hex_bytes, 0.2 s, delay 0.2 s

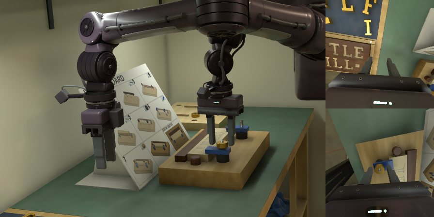R 129 409 1368, 0 100 0, -89 0 46, 42. L -149 368 1139, 0 100 0, 30 0 95, 42. Base. Camera 514, -1 22 97, 100 6 0

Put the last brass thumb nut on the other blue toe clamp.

7FA7FC7BB8008008009E58008008008008008009E2800800800
